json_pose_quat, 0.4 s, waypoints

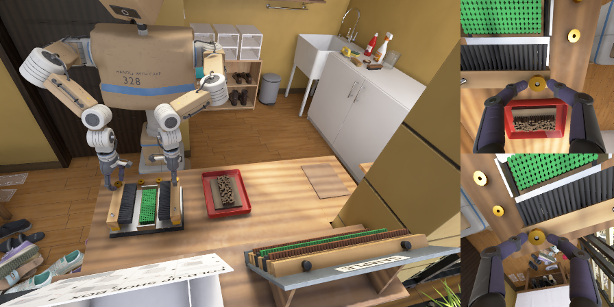R 421 -131 921, 0 0 -100, 93 -37 0, 32, tips 0 -24 146, 0 24 147. L 419 94 920, 0 0 -100, -100 -3 0, 32, tips 0 24 146, 0 -24 146. Base. Camera 1096 153 1689, -72 18 -68, 16 98 8
{"right": {"position": [0.421, -0.131, 0.921], "rotation": [0.001, 0.826, 0.563, -0.001], "gripper": 0.032, "thumb": [0.000, -0.024, 0.146], "index": [0.000, 0.024, 0.147]}, "left": {"position": [0.419, 0.094, 0.920], "rotation": [0.000, 0.719, -0.695, -0.002], "gripper": 0.032, "thumb": [0.000, 0.024, 0.146], "index": [0.000, -0.024, 0.146]}, "base": [0.000, 0.000, 0.000]}

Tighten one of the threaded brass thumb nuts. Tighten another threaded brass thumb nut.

{"right": {"position": [0.421, -0.130, 0.921], "rotation": [0.000, 0.837, 0.547, -0.002], "gripper": 0.012, "thumb": [0.000, -0.021, 0.146], "index": [0.000, 0.020, 0.147]}, "left": {"position": [0.420, 0.093, 0.920], "rotation": [0.001, 0.705, -0.709, -0.003], "gripper": 0.012, "thumb": [0.000, 0.018, 0.146], "index": [0.000, -0.018, 0.146]}, "base": [0.000, -0.001, -0.001]}
